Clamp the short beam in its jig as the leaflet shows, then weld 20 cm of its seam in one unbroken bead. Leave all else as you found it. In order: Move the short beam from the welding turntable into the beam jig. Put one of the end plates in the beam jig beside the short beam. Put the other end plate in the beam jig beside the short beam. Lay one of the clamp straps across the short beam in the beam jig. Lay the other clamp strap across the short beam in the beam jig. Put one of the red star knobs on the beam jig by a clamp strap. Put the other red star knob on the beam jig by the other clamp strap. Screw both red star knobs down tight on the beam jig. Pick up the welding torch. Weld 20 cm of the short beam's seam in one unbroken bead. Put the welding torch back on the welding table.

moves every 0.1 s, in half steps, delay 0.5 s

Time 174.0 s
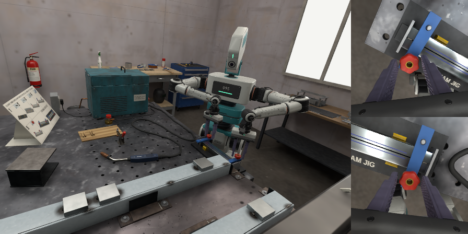C522 R575659557500600500427500568048e507581589 L608659500500600500404500527048e680572510

R500500500499396503500 L500500500500394500500e498492501
R500500500500394500500 L500500500500394500500
R499500498500396500500e500490500 L500500500500394500500
R500500500498396501500 L500500500500394500500
R500500500498396501500 L500500500500394500500e494488501
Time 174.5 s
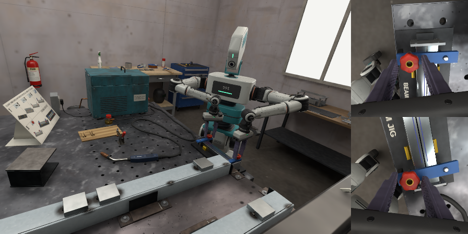C522 R575660557501600500403501476048e507582589 L608659501500600501426501433048e679570511

R500500500501396502500 L500500500500394500500
R500498500501396502500 L500498500500394500500
R500500500500396500500 L500498500500394500500
R500500500500396500500 L500500500500392500500e496494500
R500500500500394500500 L500500500500394500500
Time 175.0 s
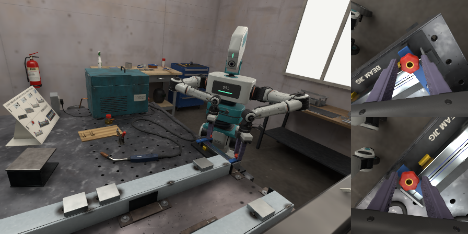C522 R575659557500600500467500405048e507580589 L608659500500600500518500402048e679569511

R500500500498394501500e500492500 L500500500500394500500e497488502
R500500500498396501500 L500502500500394500500
R501500502500396500500 L500500500500394500500
R500500500500396500500 L500500500501394502500e497488502
R499500498500396500500 L500500500501394502500
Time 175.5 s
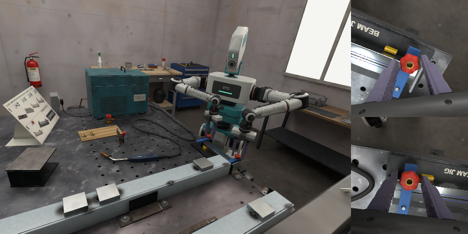C522 R574659557500600500569500427048e507580589 L608659500500600500596500473048e679567511

R500500500499396503500 L500498500500394500500
R500500500498404501500e500494500 L500500500500400500500
R500500500500440500500 L500500500500438500500
R498500501500478500500
L500500500500498500500
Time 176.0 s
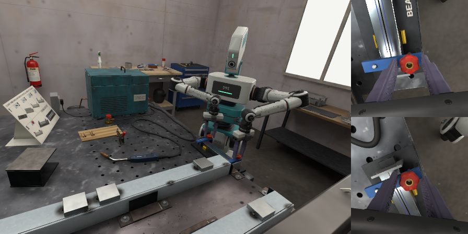C522 R575659557500600500598500519048e507580589 L608659500499600500574501567048e677564511

hold
R500500500500502500474 L500500500500500500474
hold
hold
hold
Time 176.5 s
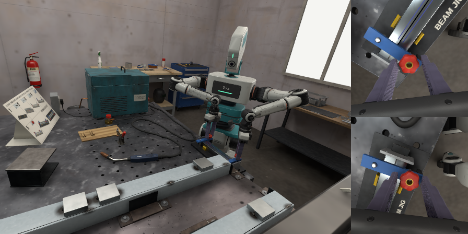C522 R574660557500600500573500569048e507579589 L608659500500600500525500597048e677563511

hold
hold
hold
hold
hold
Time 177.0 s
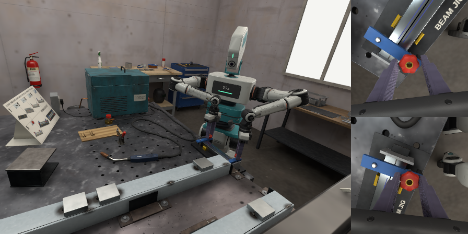C522 R574660557500600500573500568037e507579589 L608659500500600499525501597037e677563511

R502500499500544500500 L501500502500546500500
R502500499502588499500 L501500502500590500500e502508499
R502500499502604499500 L501500502500604500500
R500500500499604498500e498498501 L501500502500606500500e502506499
R500500500499604498500 L501500502500608500500
R500498500499604498500 L498500501500608500500
R500498500501606497500e498500501 L500500500500606500500e500504500
R500498500501606497500 L500500500500606500500
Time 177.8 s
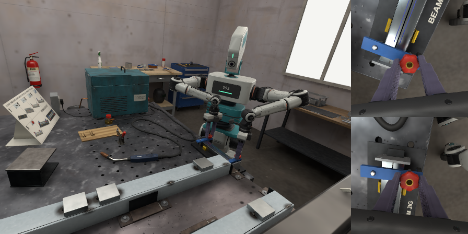C522 R574660557500600500595500532037e507580589 L608659500500600499563501577037e678565511

R500498500499604498500 L500500500500606500500
R500498500499604498500 L500500500500608500500
R500498500499604498500e498498501 L498500501500608500500e497500499
R500498500499604498500 L498500501500606500500
R500498500499604498500 L499500503500606500500
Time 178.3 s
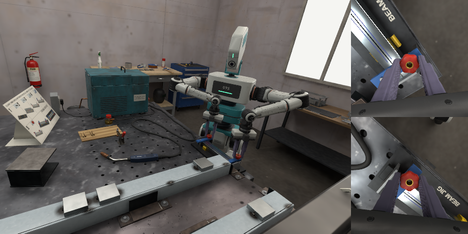C522 R575660557500600500578501438037e507580589 L608659500499600500599500487037e679567511

R500498500499606498500 L499498503500606500500
R500498500499606498500e498498501 L499498503500606500500e497504499
R500498500500604500500 L499498503500606500500
R498498501500604500500 L499498503500606500500
R498498501500604500500 L499498503500608500500e497502499
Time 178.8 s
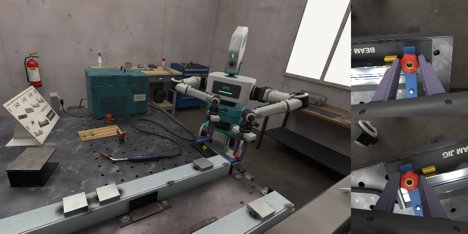C522 R575660557500600501501501400037e507580589 L608659500500600500550500414037e679568511

R498498501500604500500 L499498503500608500500
R500498500500606500500e502500499 L499498503500606500500
R500498500500606500500 L499498503500606500500e497500499
R501498502499604498500 L499498503500606500500
R501498502499604498500 L499498503500608500500
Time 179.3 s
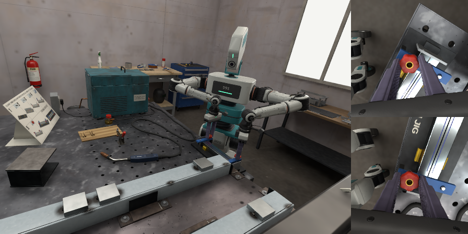C522 R575660557500600500417500445037e507581589 L608659500500600500454500411037e680570511

R501498502499604498500 L499498503500608500500
R501498502499604498500e498500501 L499498503500606500500e500500500
R501498502499604498500 L501498502500606500500
R501498502499604498500 L501498502500606500500
R500498500499598498500e497500502 L501498502500600500500e500500500
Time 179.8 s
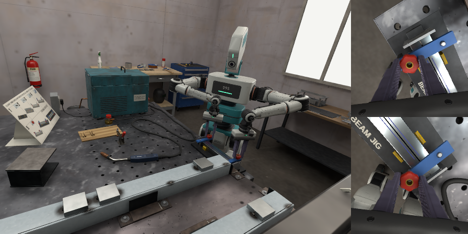C522 R574660557500600500413500549037e507582589 L608659500500600500400500502037e680571510

R500496500499562498500 L501498502500562500500
L501498502500522500500
hold
hold
hold
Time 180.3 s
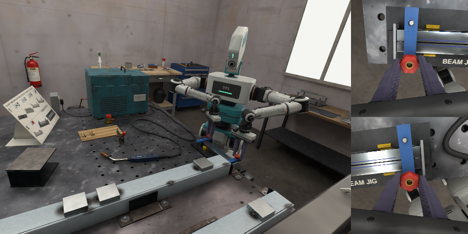C522 R574660557499600501492499600037e507582589 L608659500500600500448500586037e680572510

hold
hold
R500492500
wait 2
R500494500499500498511 L501498502500498500512
L501500502
hold
R501500502500494500500 L501500502500492500500
R501502502500458500500 L501500502500454500500
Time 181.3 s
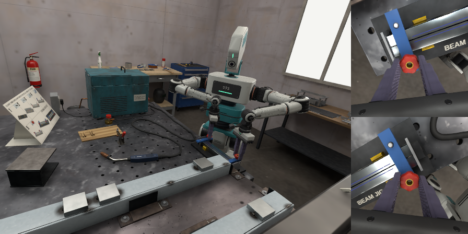C522 R574660557500600501510499599037e507582589 L608659500500600500466500594037e680572510

R501502502498418501500 L500500500500414500500
R500502500499400503500 L499500498500396500500e496494500
R498502501501398502500 L499500498500392500500
R498500501501398502500e502490499 L500500500500392500500
R500498500500396500500 L500500500500392500500
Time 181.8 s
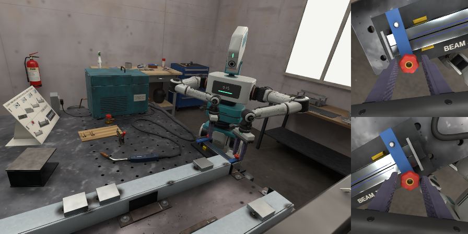C522 R574659557500600500497500600048e507582589 L608659501500600500452500588049e680572510

R502498499500396500500 L500500500499394498500e496490500
R500500500500398500500 L500500500499394498500
R500500500501398502500 L498498501500392500500
R500500500501398502500 L500500500500392500500e500496500
R500500500498398501500 L502500499500394500500
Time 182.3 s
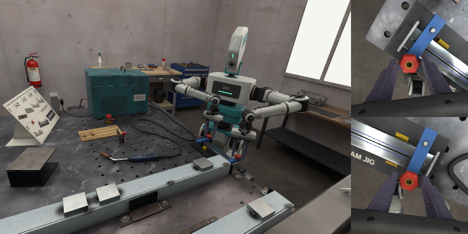C522 R574659557500600500422500562048e507581589 L608659500500600500401500516049e680572510

R500500500498398501500 L500500500500394500500e498492501
R500500500500398500500 L500500500500392500500
R500500500501396502500e503492498 L500500500500392500500
R500500500499396503500 L500500500500394500500e498494501
R500500500498398501500 L500500500500394500500
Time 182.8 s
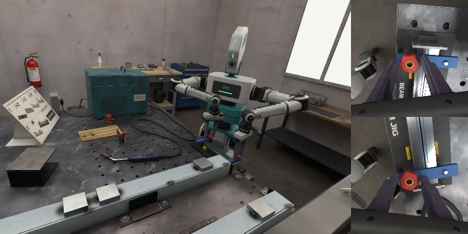C522 R574659557500600500405500470048e507581589 L608659500500600500435501424049e679570510

R500500500500398500500 L498498501500392500500
R498502501500398500500 L501500502500392500500e498492501
R500500500500398500500 L500500500500394500500
R500500500501398502500 L500500500500394500500
R500500500499398503500 L500500500500392500500e498494501
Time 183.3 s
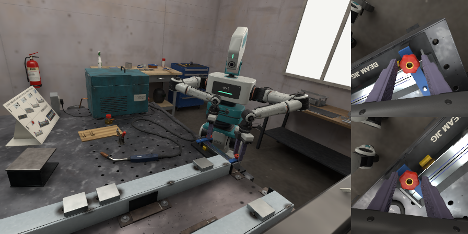C522 R574659557500600500481499402048e507580589 L608659500500600500540500408049e679569511

R500500500498398501500 L500500500500392500500
R500498500500396500500 L498500501500392500500e497486502
R500498500500396500500 L500500500500394500500
R500500500500398500500e500492500 L500498500500394500500
R500500500500398500500 L500500500500392500500
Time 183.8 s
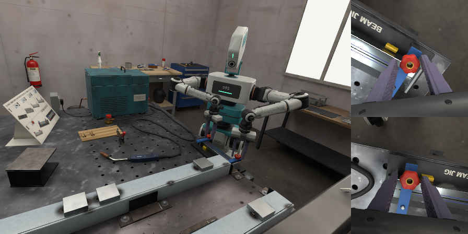C522 R574659557500600500564500423048e507580589 L608659500500600500597500476049e679568511

R500500500500398500500 L500500500500392500500
R500500500500404500500 L500502500500400500500e499492503
R500500500498440501500 L500500500498438501500
hold
R500500500500498500500 L500500500500498500500
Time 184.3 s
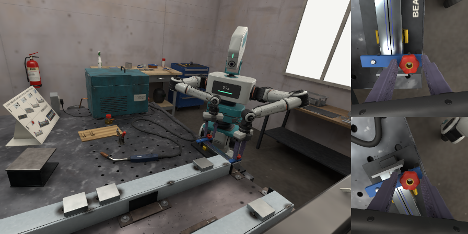C522 R574659557500600500598500520048e507579589 L608659500500600500563500577049e677565511

hold
hold
hold
hold
R500502500
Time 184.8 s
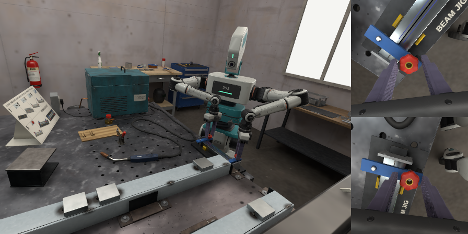C522 R574659557500600500579500561048e507579589 L608659501500600499520501598049e677563511

hold
R500502500
hold
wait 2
R500500500500500500474 L500500500500500500474
hold
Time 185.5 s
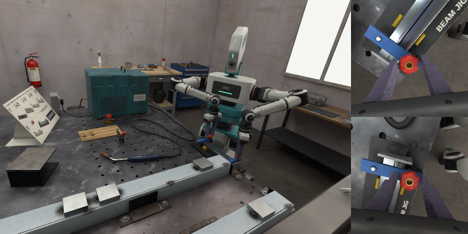C522 R574660557500600500579500561048e507580589 L608659500500600499521500598049e677564511

hold
hold
hold
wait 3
R500500500500542500500 L501500502500542500500
R500500500500582500500e502498499 L501500502500586500500
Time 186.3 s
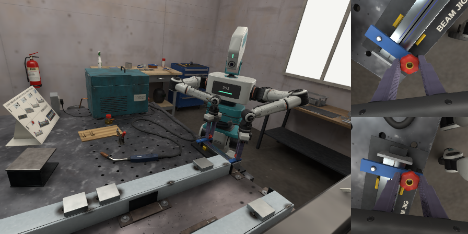C522 R574660557500600500579500561037e507580589 L608659500500600499521501598037e677564511

R500500500500596500500 L501498502500602500500e504506500
R500500500500596500500 L501498502502602499500
R500500500502598499500 L500498500502602499500
R500500500501598497500 L500498500502602499500e502504499
R500500500499596498500 L500498500500602500500
R500500500499596498500e498496501 L500498500500602500500
R500500500499598498500 L500498500500602500500
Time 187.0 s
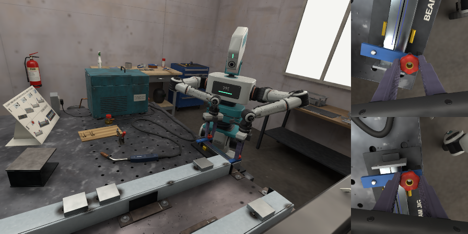C522 R574660557500600500599500517037e507580589 L608659500500600499566501575037e678565511

R500500500499598498500 L500498500500602500500
R499500498499598498500 L500498500500602500500
R500500500499598498500e497498502 L498498501500602500500e498504501
R500500500499596498500 L498498501500602500500
R500498500499596498500 L498498501500602500500
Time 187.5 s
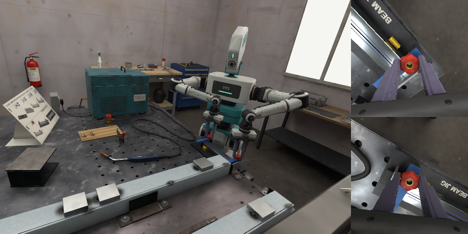C522 R574660557500600500566501425037e507580589 L608659500499600500598501479037e679567511

R500498500497598499500 L498498501500602500500e500502500
R500498500500598500500 L498498501500602500500
R500498500500596500500e502500499 L498498501500602500500
R500498500500596500500 L498498501500602500500e497500499
R500498500500598500500 L498498501500602500500
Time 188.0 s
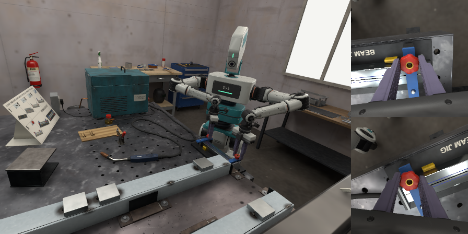C522 R575660557500600501480501402037e507581589 L608660500500600500538501407037e679569511

R500498500500598500500 L499498503500602500500
R500498500499596498500e498502501 L499498503500602500500
R500498500499596498500 L499498503500602500500
R500498500499598498500 L499498503500602500500
R500498500499598498500e498500501 L499496503500602500500e498498501
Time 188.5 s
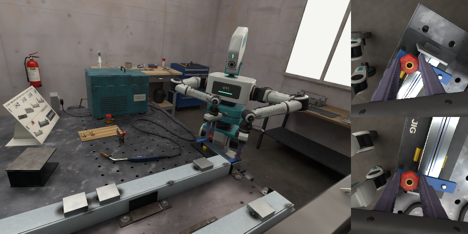C522 R574660557500600500410500457037e507582589 L608660500500600500445500417037e679570511

R500498500499598498500 L499496503500602500500
R500498500499596498500 L499496503500598500500
R501498502500580500500 L499496503500582500500
R501500502499560498500e498498501 L501498502500566500500
R502500499499552498500 L500498500500556500500
